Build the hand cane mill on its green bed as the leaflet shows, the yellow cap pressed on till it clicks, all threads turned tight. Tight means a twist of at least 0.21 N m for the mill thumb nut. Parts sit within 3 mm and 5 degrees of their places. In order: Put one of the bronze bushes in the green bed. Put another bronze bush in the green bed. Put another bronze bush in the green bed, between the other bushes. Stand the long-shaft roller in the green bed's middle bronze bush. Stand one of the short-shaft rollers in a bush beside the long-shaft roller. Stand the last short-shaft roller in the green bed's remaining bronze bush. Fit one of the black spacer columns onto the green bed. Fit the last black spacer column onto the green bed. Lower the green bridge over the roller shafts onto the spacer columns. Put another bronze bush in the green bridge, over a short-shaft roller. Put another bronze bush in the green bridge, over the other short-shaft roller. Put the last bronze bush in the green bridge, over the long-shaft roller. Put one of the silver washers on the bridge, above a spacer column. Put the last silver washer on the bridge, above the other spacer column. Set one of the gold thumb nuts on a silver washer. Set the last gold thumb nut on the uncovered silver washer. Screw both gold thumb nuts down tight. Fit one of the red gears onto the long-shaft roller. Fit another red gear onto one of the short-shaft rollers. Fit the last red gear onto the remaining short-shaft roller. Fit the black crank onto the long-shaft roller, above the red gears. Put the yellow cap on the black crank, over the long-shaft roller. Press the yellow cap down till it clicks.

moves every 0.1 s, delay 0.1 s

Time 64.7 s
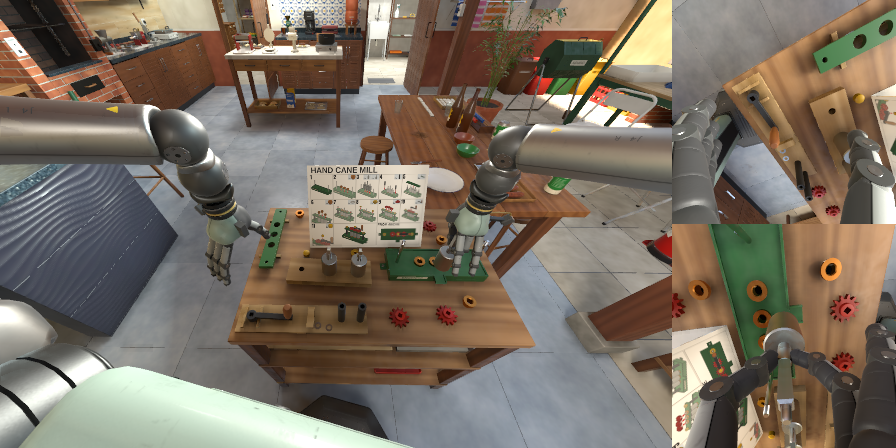C546 R586626348499600500497500400008t500486644i523585643m500513646r477589640e613525284 L444614334500600500554500584126t500576645i523426647m500426647r477426647e383518297

hold
hold
hold
R500496499
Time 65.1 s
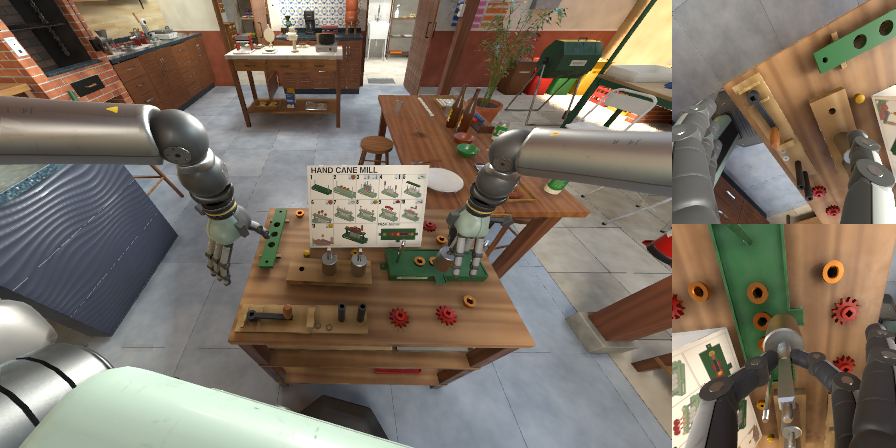C546 R587626348499600500497500400008t500486644i523585643m500513646r477589640e613525284 L444614334500600500554500584126t500576645i523426647m500426647r477426647e384518297

R500496506
R501496518499499500500
R501496524498499500500
R500496520
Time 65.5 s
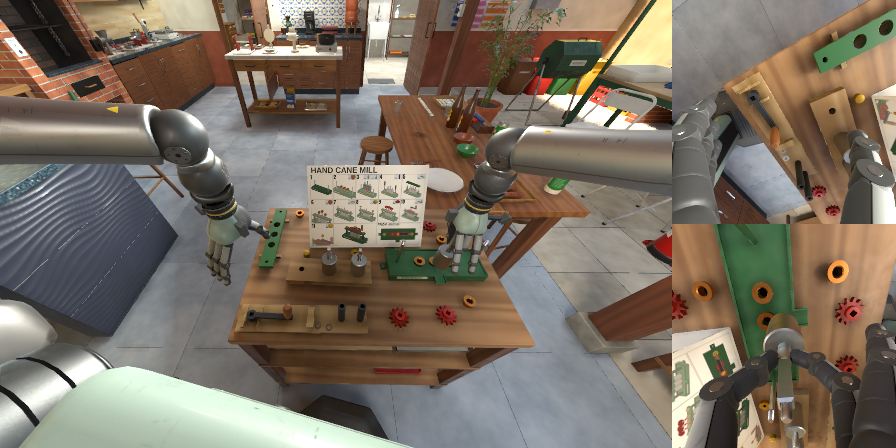C546 R587626354499600499498499400008t500486644i523585643m500513646r477589640e607527289 L444614334500600500554500584126t500576645i523426647m500426647r477426647e384518297

R500498511499500499500
R501502504
R501507500
R501509498
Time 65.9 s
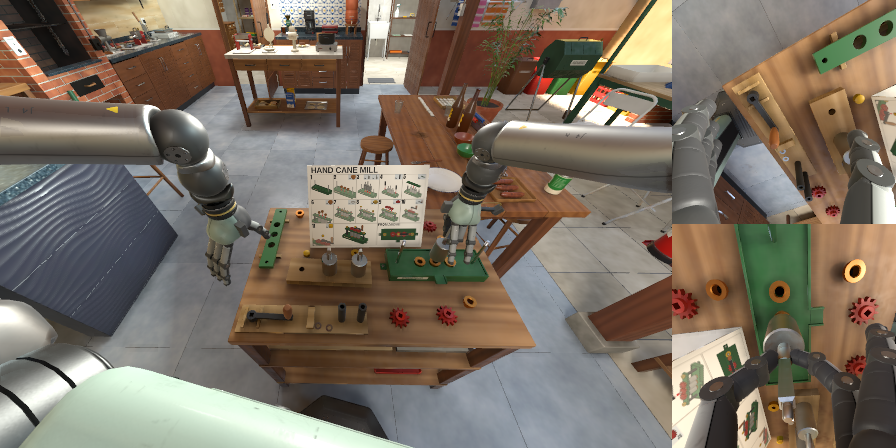C546 R587628359500600497498497400008t500486644i523585643m500513646r477589640e604529292 L444614334500600500554500584126t500576645i523426647m500426647r477426647e384518297

R501509499
R500509499
R499506498e500511503
R499501498e500508502
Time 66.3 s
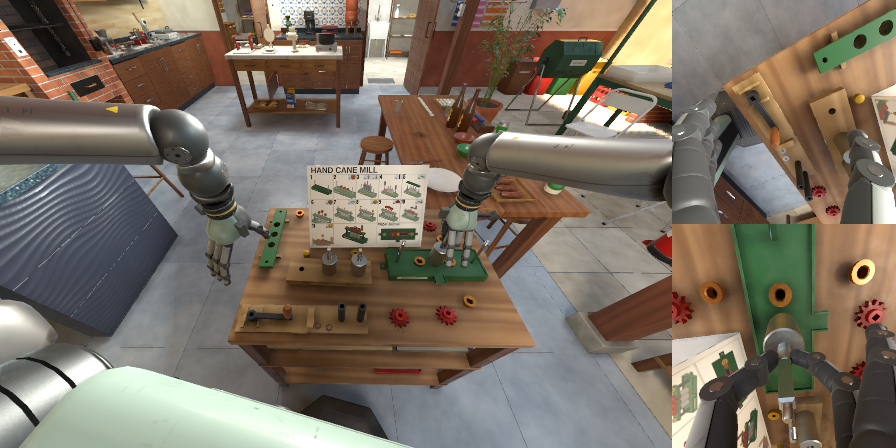C546 R587633359500600497498497400008t500487644i523585643m500513646r477589640e604533293 L444614334500600500554500584126t500576645i523426647m500426647r477426647e384518297

Rm500460472e498506503
hold
hold
R501503498t500514494m500477489
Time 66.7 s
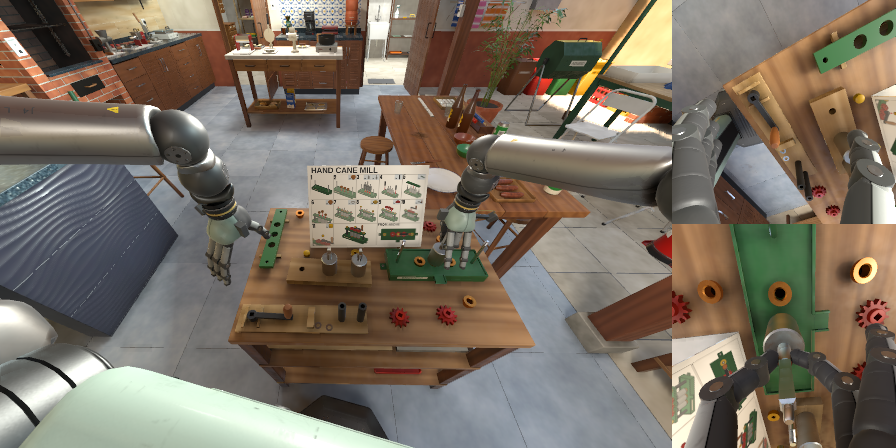C546 R587634359500600497498497400008t500487644i523585643m500513646r477589640e604534293 L444614334500600500554500584126t500576645i523426647m500426647r477426647e384519297

Rt500499500m500499500
R501502498m500500501
Rm500500499
Rt500499500m500500499
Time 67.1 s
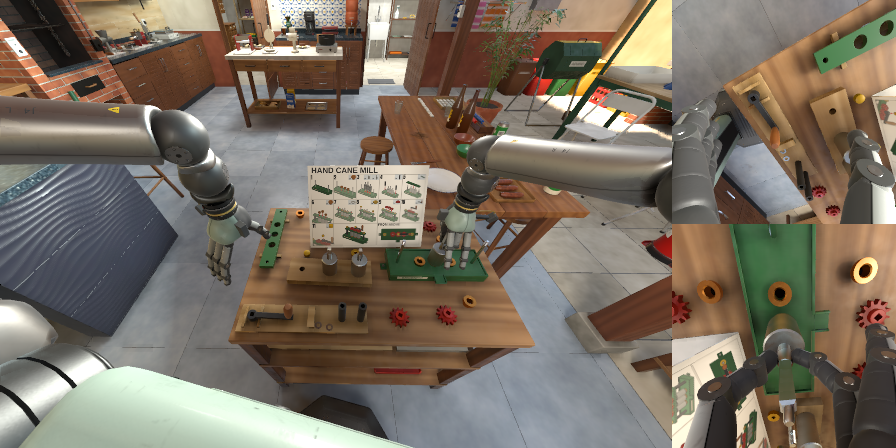C546 R587634359500600497498497400012t500485644i523585643m500515647r477589640e605534294 L444614334500600500554500584126t500576645i523426647m500426647r477426647e384519298

Rm500500499
Rt500495500i500501499m500504500r500501499
Rt500494500i500509494m500505500r500507495
Ri500513491r500508494
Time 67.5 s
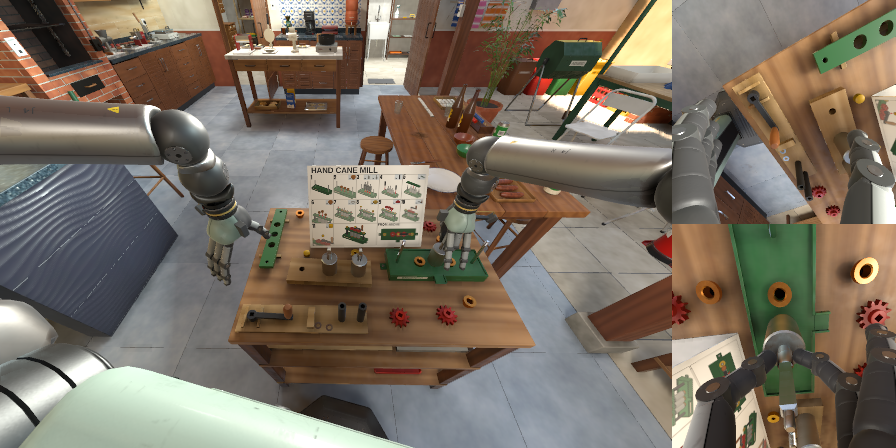C546 R587634359500600497498497400019t500481644i523587641m500518646r477591639e605534293 L444614334500600500554500584126t500576645i523426647m500426647r477426647e384519298

Ri500513490m500502500r500508494
R501490499i500509493r500505496
R501474499i500506495r500507494
R499459498i500504497r500504496
